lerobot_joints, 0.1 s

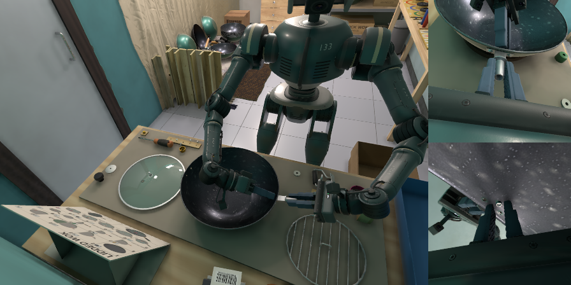R joints 62 13 -58 39 -58 78 -149, 576 -5 88, -16 91 -38, -47 -41 -78, 15. L joints 62 29 -64 59 -53 66 -82, 579 67 105, 1 -91 -42, -100 -1 0, 14. Torso joints 349. Base. Camera 1004 55 748, -63 -35 -69, -40 91 -10
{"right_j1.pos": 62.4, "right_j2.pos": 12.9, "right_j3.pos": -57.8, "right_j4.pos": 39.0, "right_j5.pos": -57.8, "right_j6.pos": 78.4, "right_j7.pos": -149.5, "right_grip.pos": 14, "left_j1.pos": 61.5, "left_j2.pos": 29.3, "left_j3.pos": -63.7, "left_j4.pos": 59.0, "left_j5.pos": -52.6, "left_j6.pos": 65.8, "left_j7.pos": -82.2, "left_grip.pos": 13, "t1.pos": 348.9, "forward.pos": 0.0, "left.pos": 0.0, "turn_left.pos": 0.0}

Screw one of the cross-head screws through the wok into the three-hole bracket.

{"right_j1.pos": 63.3, "right_j2.pos": 12.1, "right_j3.pos": -57.9, "right_j4.pos": 37.8, "right_j5.pos": -59.8, "right_j6.pos": 79.3, "right_j7.pos": -159.8, "right_grip.pos": 14, "left_j1.pos": 61.5, "left_j2.pos": 29.1, "left_j3.pos": -63.7, "left_j4.pos": 58.9, "left_j5.pos": -52.4, "left_j6.pos": 65.9, "left_j7.pos": -82.3, "left_grip.pos": 0, "t1.pos": 348.7, "forward.pos": 0.0, "left.pos": -0.1, "turn_left.pos": 0.0}
